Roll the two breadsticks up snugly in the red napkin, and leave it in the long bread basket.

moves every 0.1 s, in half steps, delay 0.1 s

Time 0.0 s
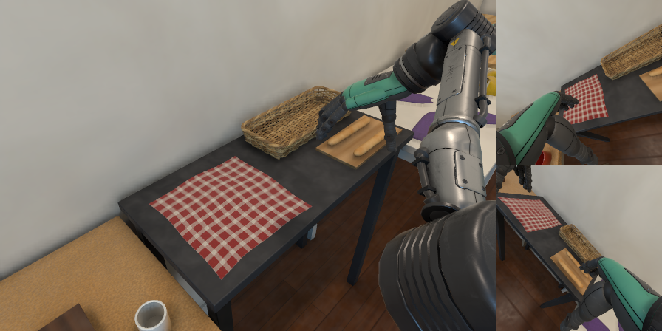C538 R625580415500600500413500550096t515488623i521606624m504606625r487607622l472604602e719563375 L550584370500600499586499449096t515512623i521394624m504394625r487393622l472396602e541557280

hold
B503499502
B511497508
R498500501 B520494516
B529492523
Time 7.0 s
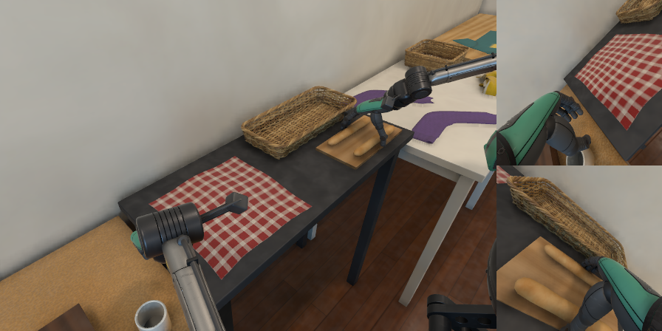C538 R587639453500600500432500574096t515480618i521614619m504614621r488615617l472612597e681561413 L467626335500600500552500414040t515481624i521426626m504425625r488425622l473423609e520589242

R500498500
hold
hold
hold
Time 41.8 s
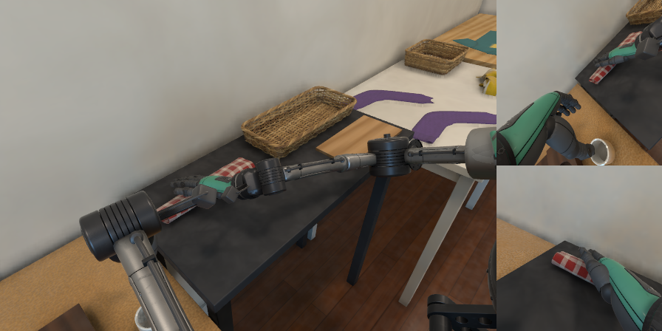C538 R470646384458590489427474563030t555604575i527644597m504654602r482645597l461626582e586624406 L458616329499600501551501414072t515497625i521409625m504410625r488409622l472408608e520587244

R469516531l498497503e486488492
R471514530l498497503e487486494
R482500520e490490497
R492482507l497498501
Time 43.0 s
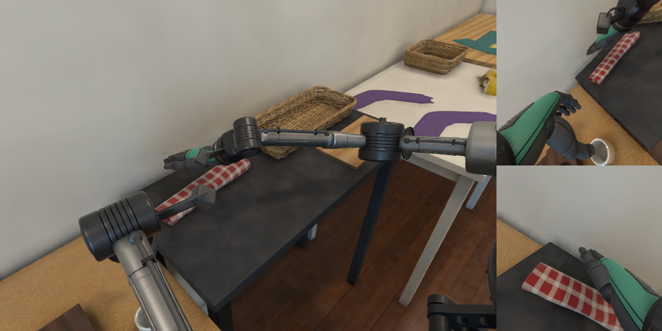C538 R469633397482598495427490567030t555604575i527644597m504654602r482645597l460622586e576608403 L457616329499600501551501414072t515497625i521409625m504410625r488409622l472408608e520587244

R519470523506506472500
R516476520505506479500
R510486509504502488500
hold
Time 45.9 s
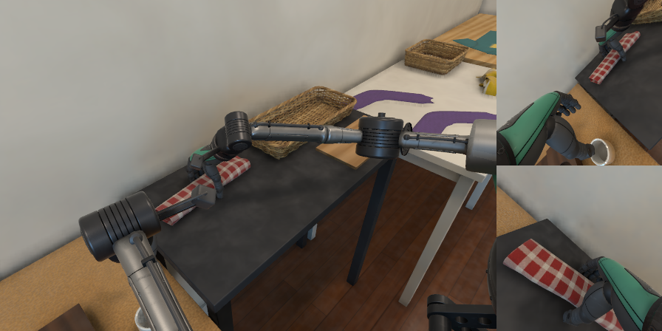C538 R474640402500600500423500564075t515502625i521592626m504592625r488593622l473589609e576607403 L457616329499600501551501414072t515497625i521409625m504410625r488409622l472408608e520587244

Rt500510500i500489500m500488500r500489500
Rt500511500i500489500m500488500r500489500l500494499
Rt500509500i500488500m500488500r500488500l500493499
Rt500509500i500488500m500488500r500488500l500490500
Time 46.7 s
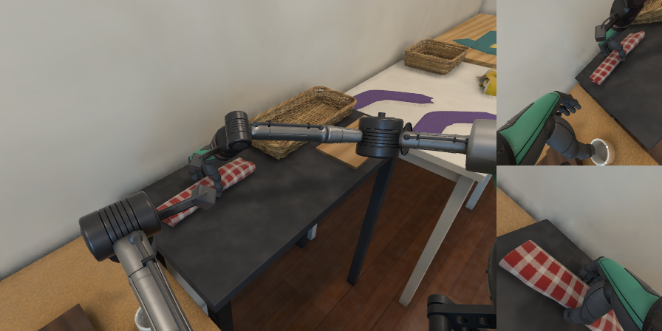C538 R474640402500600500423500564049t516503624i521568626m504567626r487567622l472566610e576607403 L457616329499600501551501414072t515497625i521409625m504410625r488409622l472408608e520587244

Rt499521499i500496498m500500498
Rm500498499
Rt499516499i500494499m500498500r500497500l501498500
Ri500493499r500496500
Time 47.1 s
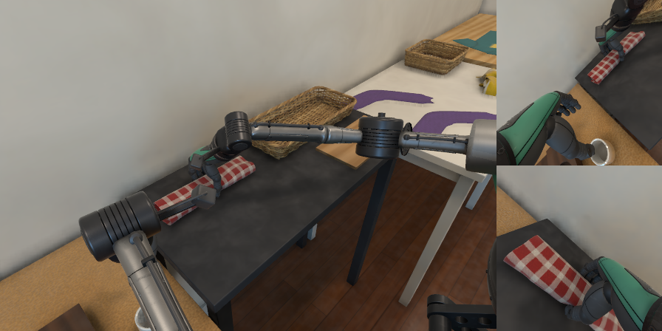C538 R474640402500600500423500564043t517510624i521569625m504568625r487567622l472568609e576607403 L457616329499600501551501414072t515497625i521409625m504410625r488409622l472408608e520587244

Rt499515499m500498500l501497500
hold
Rm500498500
R500488500t499516499i500493499l501497500
R500468500r500496499
R500440500i500492499l501497500
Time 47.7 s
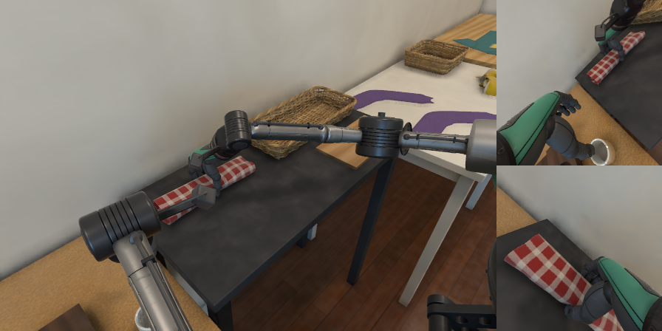C538 R474637402500600500423500564042t517511625i521569625m504567625r487566623l472567609e576606403 L457616329499600501551501414072t515497625i521409625m504410625r488409622l472408608e520587244

R502416499t499517498m500497499l501497500
R507400506r501496499l501497500
R515396516l501497500
R531416537501500502500t498514498i499493499m500497500r500496500l501498500e518466532
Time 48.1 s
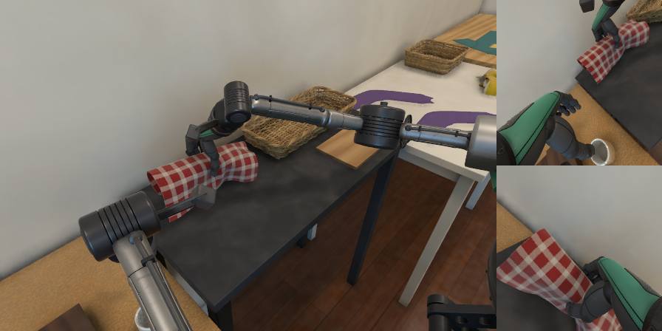C538 R475619404500600500423500564035t517515624i521566625m504564624r488563622l472567610e574598403 L457616329499600501551501414072t515497625i521409625m504410625r488409622l472408608e520587244

R552452564504502505500
R569482587507504506500
R573496592505502507500t499515498i500492498m500499500r500497499
R575500591505502507500t499516498
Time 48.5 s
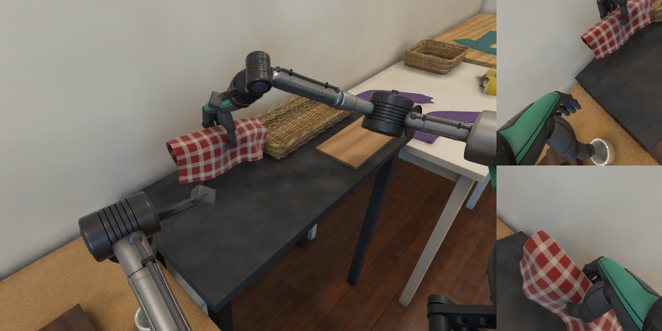C538 R488613419495600504424494565034t517515625i521566625m504562624r487561622l472566610e586599417 L457616329499600501551501414072t515497625i521409625m504410625r488409622l472408608e520587244

R575500589507502506500m500499500e582518563
R575500589507502506500e585512555
R575500589505502507500i500492499e587510548
R575500589505502507500m500499500e587508542
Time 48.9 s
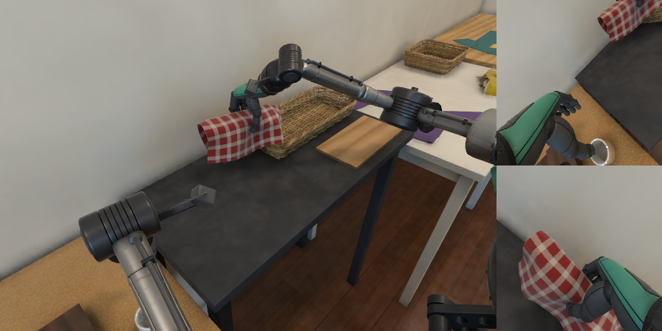C538 R503613438490599508426487565034t517514625i521565625m504561624r487561622l472566610e603603428 L457616329499600501551501414072t515497625i521409625m504410625r488409622l472408608e520587244

R575500589507502506500r501497500e586504536
R573500590507504506500t499517498m500498500e588500529
R575498589507504506500r501496499
R576502589505502507500i500491498
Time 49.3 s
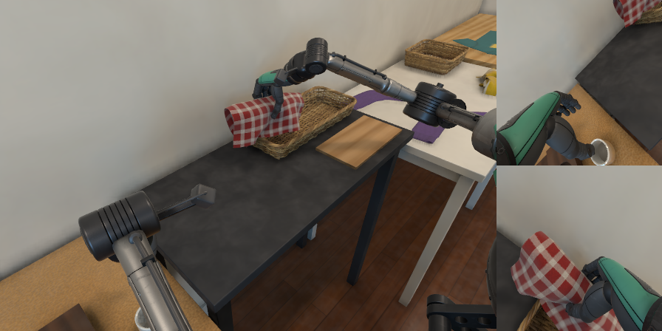C538 R518613456486598513428481566034t517514625i521565626m504560625r487560623l472566610e621603435 L457616329499600501551501414072t515497625i521409625m504410625r488409622l472408608e520587244

R576502589505502507500t499518497
R572504584507502508500r500497499l500498499
R571506574507502508500t500519497
R561508560507500508500t501511499i499494499m500498500r500497500
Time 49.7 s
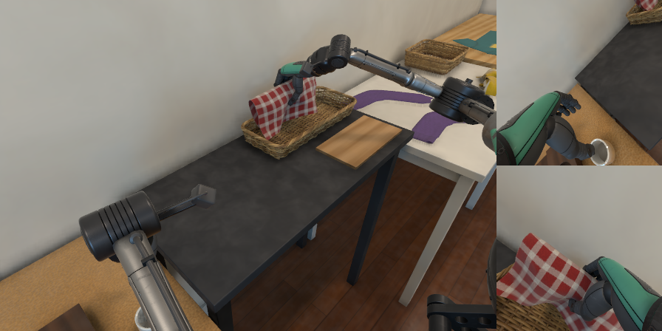C538 R532614474481596518430474566016t515527623i521558624m504559624r488557621l472564609e639601436 L457616329499600501551501414072t515497625i521409625m504410625r488409622l472408608e520587244

R549506544507500506500
R529504525t500506499i500496499m500497499r500497500
R512502510t500507498i500495499m500496499r500497500
Rr500497500
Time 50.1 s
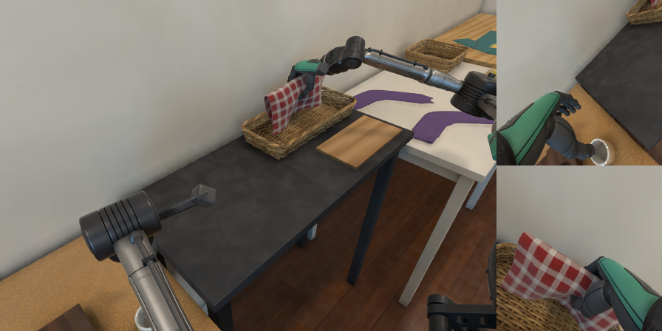C538 R539615480478595521430470565009t515531623i521554624m504556624r488554622l472564609e647598436 L457616329499600501551501414072t515497625i521409625m504410625r488409622l472408608e520587244

Rt500505499
Rt500504500i500498500m500499501r500498500
R502498499501500502500t500502500
Rt500502500r500498500
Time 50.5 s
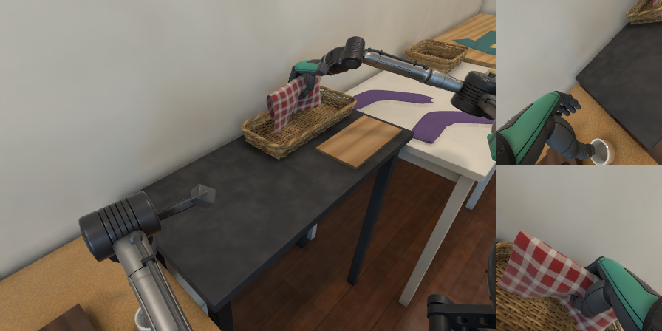C538 R539615480478595521431470565008t515531623i521553624m504554624r488551622l472564609e648598436 L457616329499600501551501414072t515497625i521409625m504410625r488409622l472408608e520587244

R500498500t500502500i500498500r500498500
Rt500501500i500499500r500498500
Rt500501500l500501500
Ri500499500
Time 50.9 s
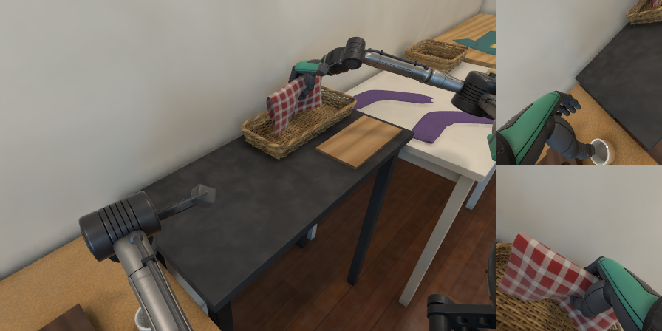C538 R539615480477595521431469565009t515529624i521553625m504554625r488549622l472564609e648598436 L457616329499600501551501414072t515497625i521409625m504410625r488409622l472408608e520587244

Rt500501500
hold
Ri500499500r500499500
Rt501501500
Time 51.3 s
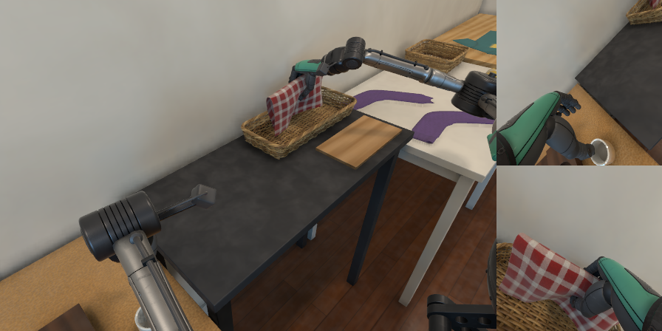C538 R539615480477595521431469565010t514528624i521553625m504554625r488549622l472565609e648598436 L457616329499600501551501414072t515497625i521409625m504410625r488409622l472408608e520587244

hold
hold
Rm500499501
hold
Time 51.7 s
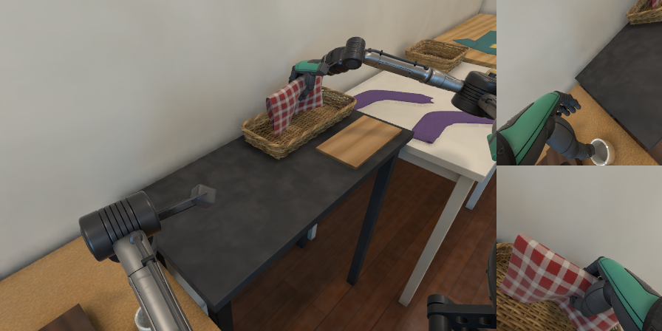C538 R539615480477595521431469565011t515528624i521554625m504554625r488548622l472565609e648598436 L457616329499600501551501414072t515497625i521409625m504410625r488409622l472408608e520587244

hold
Rt500502500r500499500
R500498500
R491494510498500501500i500498500
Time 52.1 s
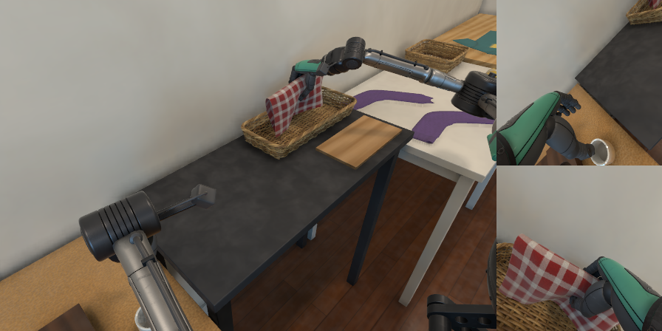C538 R539615480477595521431469565011t515527625i521554625m504553626r487548622l472565609e648598436 L457616329499600501551501414072t515497625i521409625m504410625r488409622l472408608e520587244

R479492523497500503500m500499500
R474500527496500506500
R479514523496502506500t500504499
R492524512494500502500i499496499
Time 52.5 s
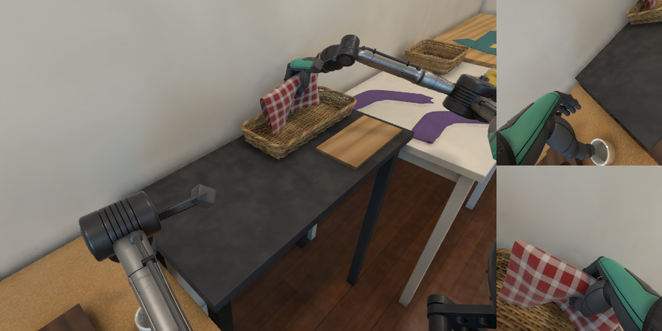C538 R534616485475595518432469566012t515526625i522555626m504552626r487548622l472565609e642601436 L457616329499600501551501414072t515497625i521409625m504410625r488409622l472408608e520587244

R502530499494500500500
R510530492493500498500
R510528488492500497500
R512526487493500492500
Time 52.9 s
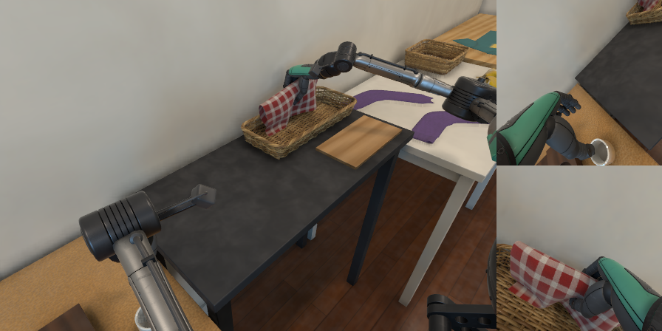C538 R535622484476596513431473568013t515526625i521556627m504552626r487548622l472565609e643601436 L457616329499600501551501414072t515497625i521409625m504410625r488409622l472408608e520587244

R514526486493500492500
R515524484492498490500
R517520483490498491500
R517518483489498489500
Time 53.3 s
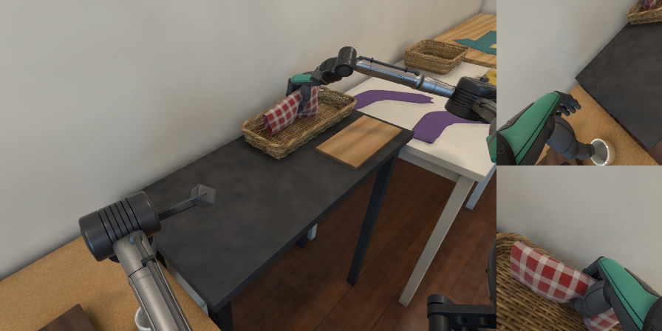C538 R539627480482598508429482568013t515526625i521556627m504552626r487548622l472565609e645601436 L457616329499600501551501414072t515497625i521409625m504410625r488409622l472408608e520587244

R517518483489500489500
R516518481489500489500e504492500
R518518480489498487500
R518516480489498487500
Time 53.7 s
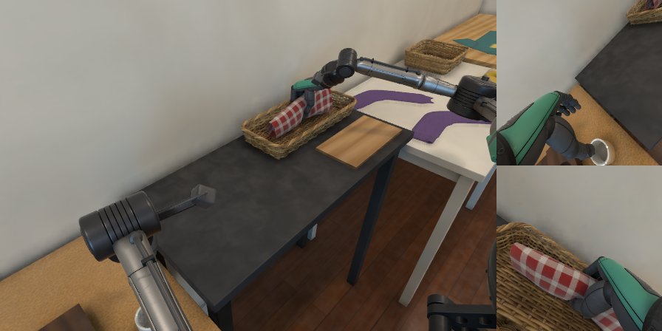C538 R542631476490599500428493569013t515526625i521556627m504552626r487548622l472565609e646600436 L457616329499600501551501414072t515497625i521409625m504410625r488409622l472408608e520587244

R518516480488498485500
R518514480487498483500
R516514481487498483500
R515516484487500483500
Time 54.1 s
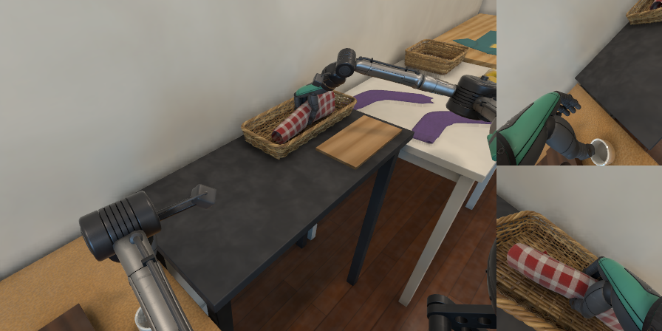C538 R546635472501600491427506568013t515526625i521556627m504552626r487548622l472565609e644600436 L457616329499600501551501414072t515497625i521409625m504410625r488409622l472408608e520587244

R512516487490500485500
R507510491496500489500
hold
hold
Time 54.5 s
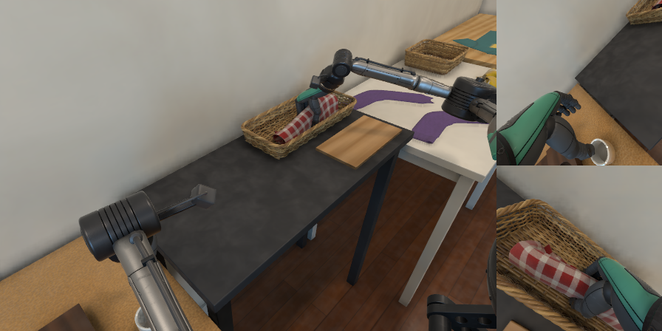C538 R548637470508599487428515568013t515526625i521555627m504552626r487548622l472565609e642601436 L457616329499600501551501414072t515497625i521409625m504410625r488409622l472408608e520587244

hold
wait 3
R499498503t500503500i500498499m500502500r500502500l500502501
R496498506t500494501i501512501m500516502r499515502l500509502
R494498507503500501500t500482500i500523501m500528501r498532502l499518501
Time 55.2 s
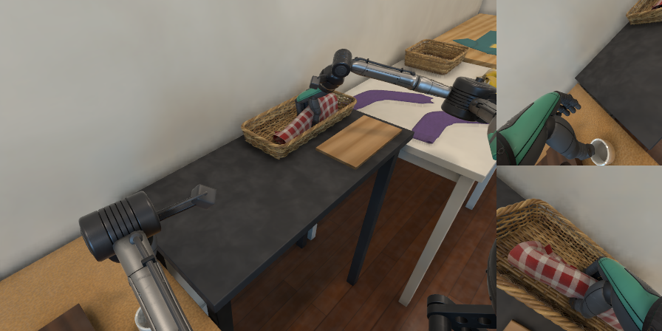C538 R548637470509599487428515568014t514526625i521556626m504553626r487550622l472567609e641601436 L457616329499600501551501414072t515497625i521409625m504410625r488409622l472408608e520587244

R494496507t501478500i500533499m500528500r499533500l500523498
R494500507503500501500i499528498m501522499r501527497
R494502507t500492499i499522496m501521497l502508498
R494500507502500499500i499513496m501517497
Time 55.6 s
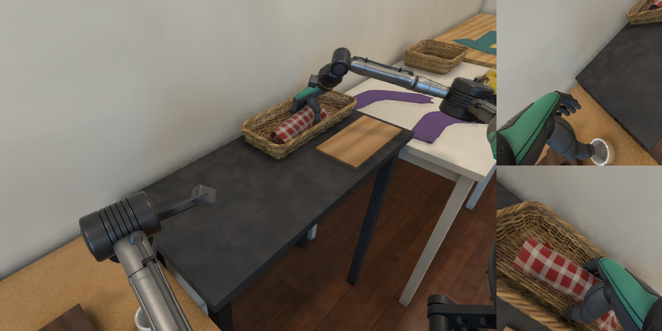C538 R547636472508599489428513568067t515505625i521589626m504584626r487587622l472591608e640602436 L457616329499600501551501414072t515497625i521409625m504410625r488409622l472408608e520587244

R494500507502500499500i500506499m500513498l500501500
R493498505503500501500i501496501
R493498505503500501500i501493502m499499501
R494496507m500495501
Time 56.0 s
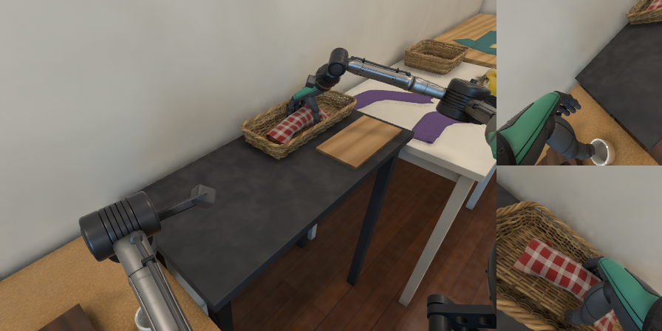C538 R545636473508599491428512568078t515503624i521594624m504599623r487591621l472593608e639602436 L457616329499600501551501414072t515497625i521409625m504410625r488409622l472408608e520587244

R494498507503500501500m500493502
R494496507m500495501
R494498507m500497501
R494496507502500499500
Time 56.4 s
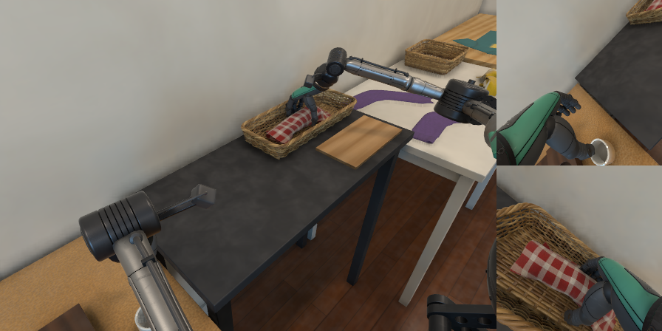C538 R544636475507599492428511568073t515503624i521591625m504592625r487591621l472592608e637603436 L457616329499600501551501414072t515497625i521409625m504410625r488409622l472408608e520587244

R496498506
R497498503503500501500
hold
hold
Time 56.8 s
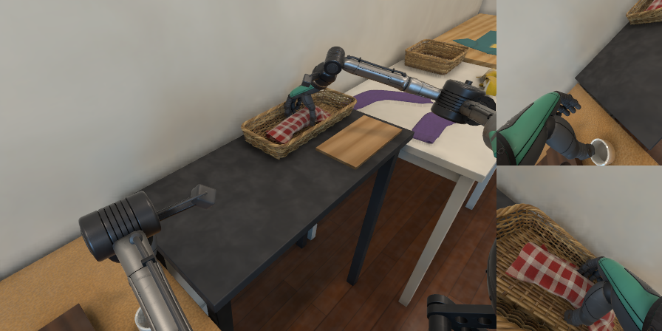C538 R543636476507600493428510568073t515503624i521590625m504591625r487591621l472592608e636603436 L457616329499600501551501414072t515497625i521409625m504410625r488409622l472408608e520587244

hold
R499508503507496508500t500506500i500493500m500494500r500494500l501495501
R498514505514492514500t500512500i500487500m500489500r500489500l501489501
R500512504511494511500t500513500i500487500m500488500r500488500l500488501
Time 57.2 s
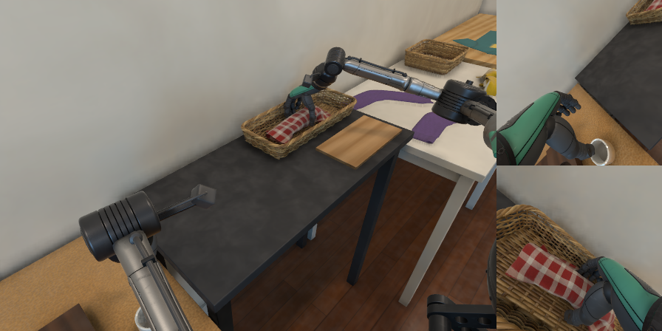C538 R543637476504600497426505567066t515506624i521586625m504587625r487587621l473589609e640603436 L457616329499600501551501414072t515497625i521409625m504410625r488409622l472408608e520587244

Rt500511500i500489500m500488500r500488500l500489500
Rt500503500i500495500m500495500r500495500l500496500
R499500498500500500500t500503500i500496500m500495500r500496500l500497500
Rt500502500i500499500m500499500r500495500l500496500
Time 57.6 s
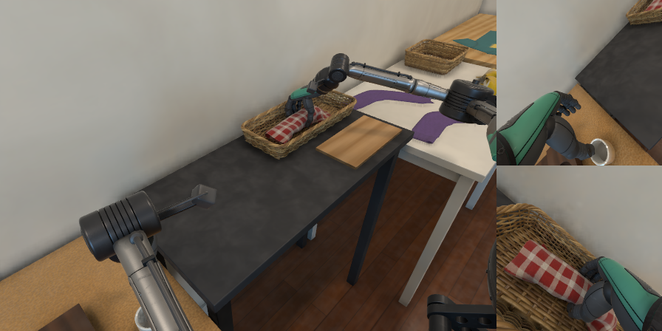C538 R542638477500600500425500566047t515514624i521576625m504576625r487576622l473577609e641603436 L457616329499600501551501414072t515497625i521409625m504410625r488409622l472408608e520587244

Rt501507499i500496499m500498499r500494500l500495500
Rt501512498i500494499m500497499
Rt501513498i500494499m500497499
R500500500
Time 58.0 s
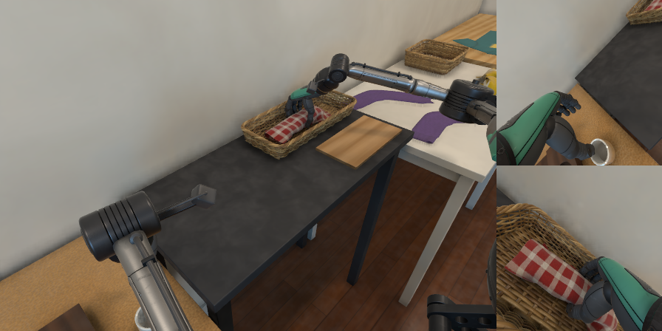C538 R542638477500600500425500566045t516514624i521575625m504574625r487574622l473572609e641603436 L457616329499600501551501414072t515497625i521409625m504410625r488409622l472408608e520587244

Rt500513499i500494500m500497500r501495499l500499500
Ri500493500m500497500l500498500
R502496499502500499500t499512499r500495500
R501490497503502497500m500496499l500498500
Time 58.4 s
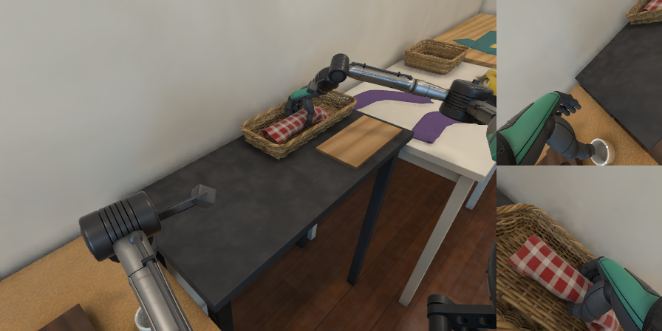C538 R542638477500600500425500566042t516517624i521574626m504573625r487572622l472571609e641603436 L457616329499600501551501414072t515497625i521409625m504410625r488409622l472408608e520587244

R502484495502506495500i499493498r500495499l500497500
R505484492502510495500
R510490488500514496500t499512499i500494499
R514494486499516496500m500498500
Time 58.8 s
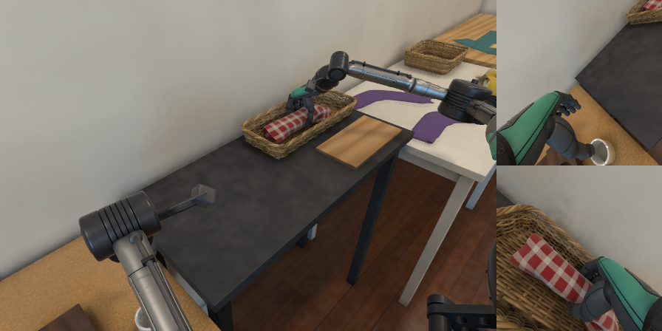C538 R543635475503600502428501570040t516517625i521572625m504571625r487570622l472570610e640602436 L457616329499600501551501414072t515497625i521409625m504410625r488409622l472408608e520587244

R514498486497516497500
R511504489495514498500t499510499r501496500
R510508492494512500500t499509499
R506512493494508502500t499508499i500496500
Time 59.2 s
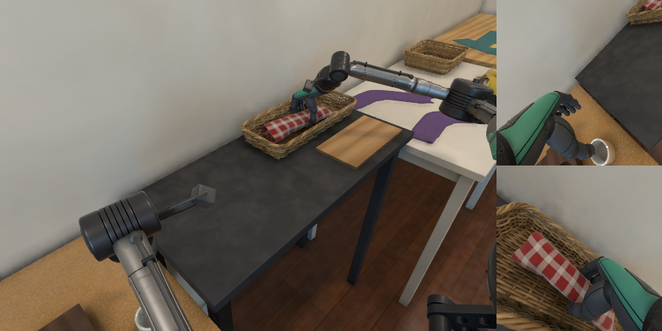C538 R546636473505600498436504577040t517517625i521572625m504571625r487570622l472570610e641602436 L457616329499600501551501414072t515497625i521409625m504410625r488409622l472408608e520587244

R505512496497506503500t499507499
Rm500499500r500496499
Rt498506499i500497499l501498500
hold
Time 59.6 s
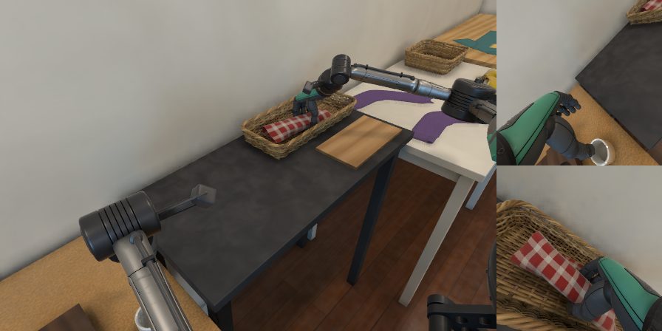C538 R546637472503600496439505579040t517516625i521572626m504570625r487569622l472569610e642602436 L457616329499600501551501414072t515497625i521409625m504410625r488409622l472408608e520587244

Rt498505500
Rt499507500
Rt499508499i500497500
Rt499505499i500501500m500503500r500501500l500503500
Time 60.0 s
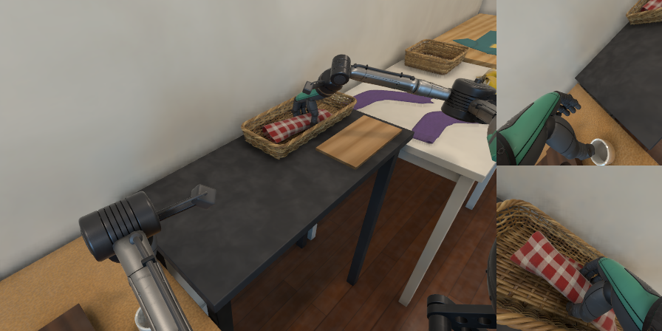C538 R546638472503600496439505579040t517516625i521572625m504570625r487568622l472569610e642602436 L457616329499600501551501414072t515497625i521409625m504410625r488409622l472408608e520587244

Rt498498499i500507500m500509500r500510500l500512501
Rt498493500i500512500m500514500r501511500l501515500
Rt499491500i500512500m500512500r501511500
Rt500494500i500511500m500509500r500509499l500508499
